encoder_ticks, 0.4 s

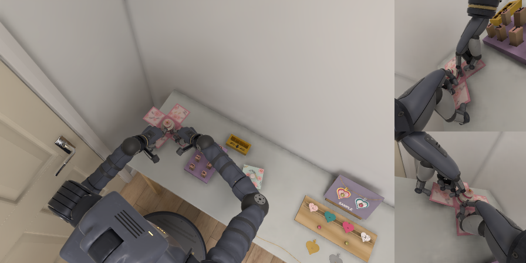R joints 60 10 -89 74 74 -38 7, 495 132 4, -21 17 -96, 54 84 3, 0, tips 33 78 95, 28 111 121, 5 40 64, -10 38 59, -22 37 54. L joints -6 21 -9 123 12 -72 13, 449 216 23, 7 -1 -100, -99 12 -7, 31, tips 16 -14 107, 16 -78 108, 6 -44 74, -10 -40 66, -21 -39 60. Torso joints 769. Base. Camera 127 -157 1328, 32 18 -93, 49 -87 0
2732,2165,1039,2887,2886,1615,2128,0,33,78,95,28,111,121,5,40,64,-10,38,59,-22,37,54,1980,2287,1945,3452,2187,1225,2194,31,16,-14,107,16,-78,108,6,-44,74,-10,-40,66,-21,-39,60,769,0,0,2048

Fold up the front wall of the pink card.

2733,2153,1034,2868,2895,1601,2120,0,33,79,95,27,102,124,5,40,64,-10,38,58,-22,37,55,2075,2281,1940,3443,2209,1145,2195,27,16,-17,105,16,-77,108,6,-44,75,-10,-40,66,-21,-39,60,768,0,0,2048
